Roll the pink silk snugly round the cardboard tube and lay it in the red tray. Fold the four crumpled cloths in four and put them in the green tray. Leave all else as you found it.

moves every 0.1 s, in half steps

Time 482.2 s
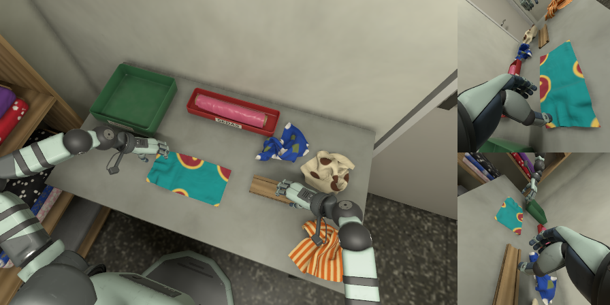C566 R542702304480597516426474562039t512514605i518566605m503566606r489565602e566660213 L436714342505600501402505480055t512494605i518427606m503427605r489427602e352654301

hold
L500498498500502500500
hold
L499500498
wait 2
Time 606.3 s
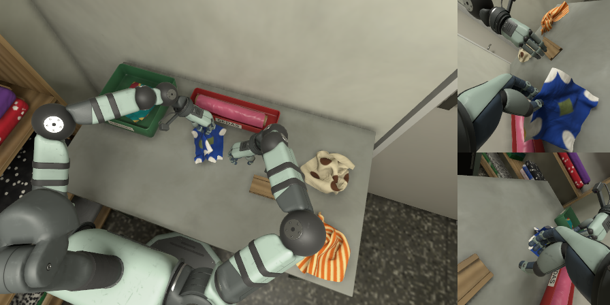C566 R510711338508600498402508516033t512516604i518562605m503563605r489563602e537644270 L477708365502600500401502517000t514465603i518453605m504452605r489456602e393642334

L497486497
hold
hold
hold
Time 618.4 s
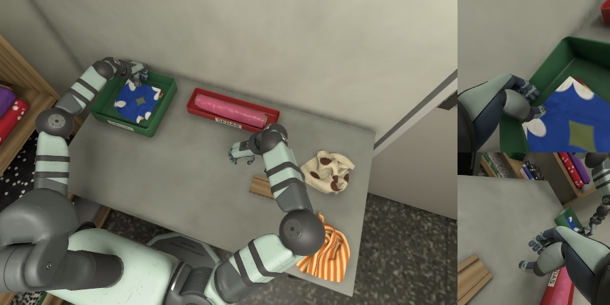C566 R510711338508600498402508516033t512516604i518562605m503563605r489563602e537644269 L409725433500600499466499406023t512478604i518442605m503443605r490442602e378664345

L501444490502500499500t500502500i500498500m500498500r500498500
L495446478502500499500
L492450465505500497500t500503500i500498500m500498500r500498500
L493454457505500497500t500502500
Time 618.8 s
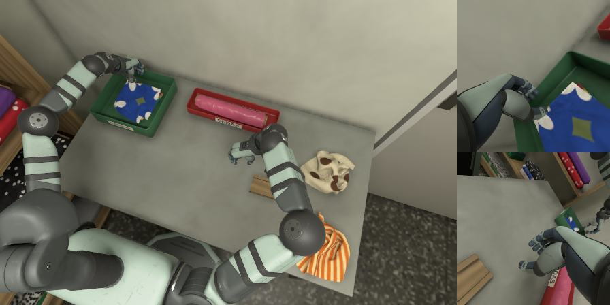C566 R510711338508600498402508516033t512516604i518562605m503563605r489563602e537644269 L409712428501600502466503406028t512481604i518440605m503440606r490440602e372656342

L492458452504500499500t500503500i500498500m500498500r500498500e450474479
L492464450504500499500e450480477
L493472447504500499500i500498500m500498500r500498500
L492480442502500499500t500501500
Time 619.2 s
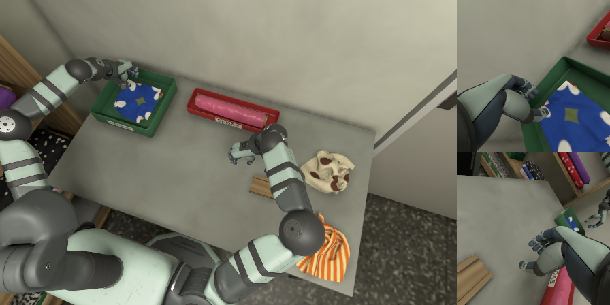C566 R510711338508600498402508516033t512516604i518562605m503563605r489563602e537644270 L407706419502600505466506406032t512483604i518438605m503439606r490438602e360650336

L493482440502500499500t500501500
L493484440t500502500i500499500m500499500r500499500
L494486443502500499500
L494488449
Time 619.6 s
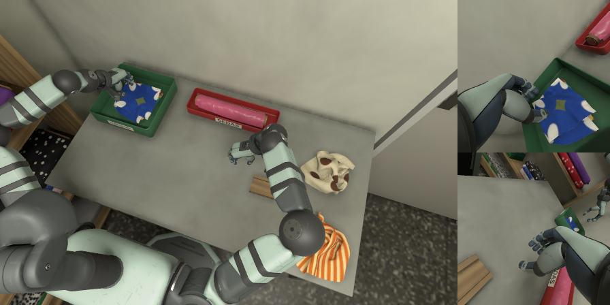C566 R510711338508600498402508516033t512516604i518562605m503563605r489563602e537644270 L406702405503600508466509406035t512485604i518437605m503437606r490437602e350648329

L495490462
L498492475500500500500
L499496487
hold
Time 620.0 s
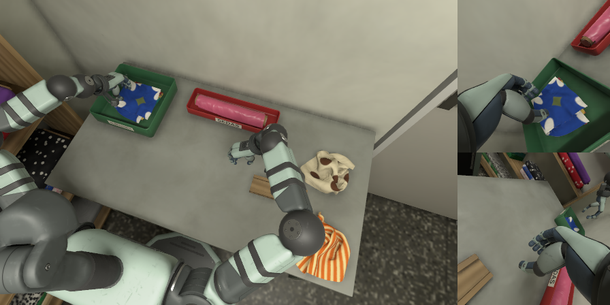C566 R510711338508600498402508516033t512516604i518562605m503563605r489563602e537644270 L405701401503600508467509406035t512485604i518437605m503437606r490437602e346647326

hold
hold
hold
B500498500
B499490500
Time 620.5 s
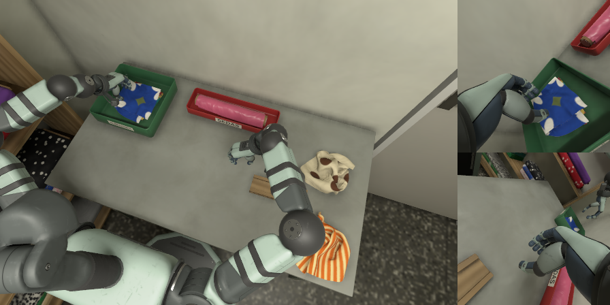C566 R510711338508600498402509516033t512516604i518562605m503563605r489563602e537644270 L405701401503600508466508406035t512485604i518437605m503437606r490437602e347647326

B499480500
B498469500
B498460499
B497452499
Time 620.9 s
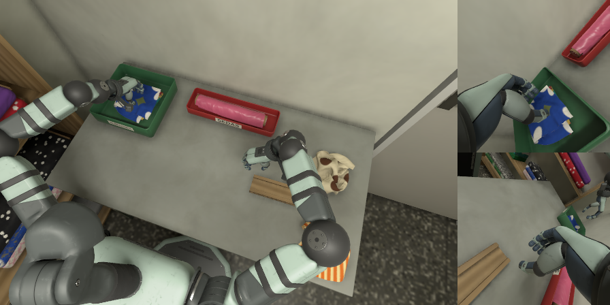C566 R524711332508600498402508517033t512516604i518562605m503563605r489563602e549644264 L420701395503600508466508406035t512485604i518437605m503437606r490437602e359647321

B497445499
B496441499
B496437499
B496435499
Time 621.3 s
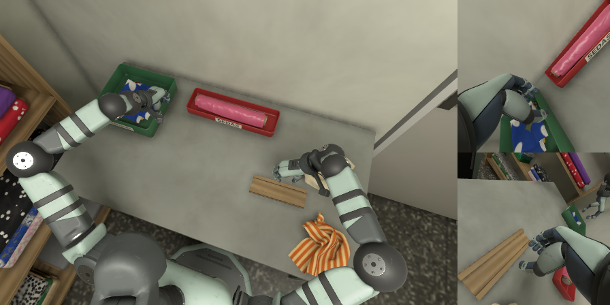C566 R546711322508600498402509517033t512516604i518562605m503563605r489563602e573644254 L442701385503600508466508406035t512485604i518437605m503437606r490437602e383647311

B496434499
B496436499
B496439499
B496444499
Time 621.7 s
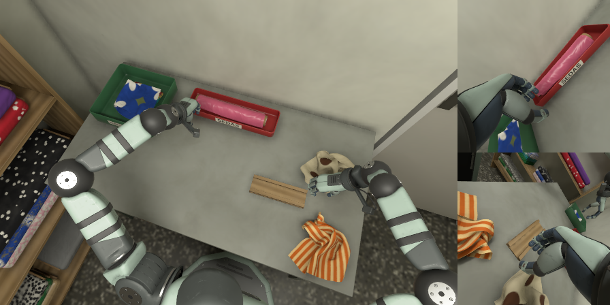C566 R576711309508600498402508517033t512516604i518562605m503563605r489563602e599644242 L472701373503600508466508406035t512485604i518437605m503437606r490437602e409647300

B497450499
B498458500
B498467500
B498477499
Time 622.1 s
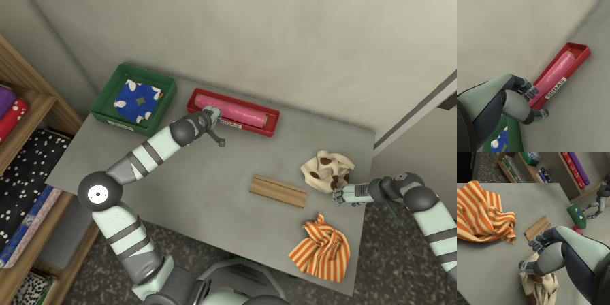C566 R591711302508600498402508517033t512516604i518562605m503563605r489563602e617644234 L487701366503600508466508406035t512485604i518437605m503437606r490437602e427647293

B499486499
hold
hold
hold
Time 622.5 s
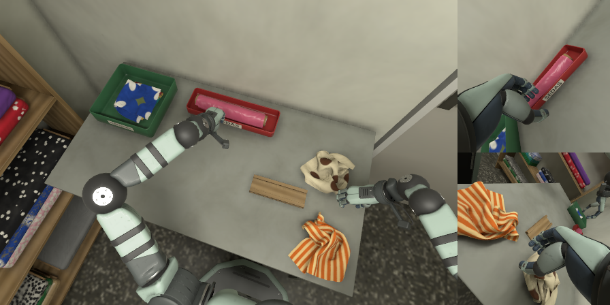C566 R594711301508600498402508517033t512516604i518562605m503563605r489563602e620644233 L490701365503600508466508406035t512485604i518437605m503437606r490437602e430647291

hold
hold
R504500499501506502500 L512500493502506500500
R507500504505514505500i500501500 L521504491502514499500
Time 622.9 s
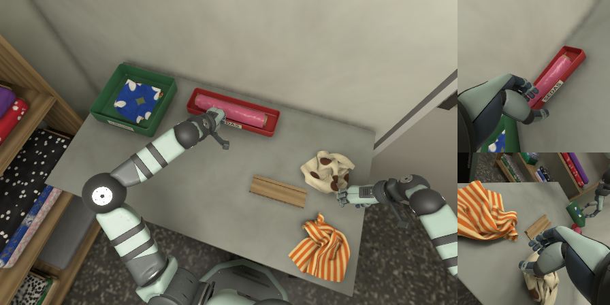C566 R594711301508600498402508519033t512516604i518562605m503563605r489563602e621644232 L491701365503600508464509407035t512485604i518437605m503437606r490437602e430647291

R512500509506520510500i500500501 L532508488503524497500
R514500510507526512500t501500500m500499500 L541508486503530497500
R515498512509528513500i500499500 L545508485503532497500
R515498512509528513500r500499500 L548510483503532497500
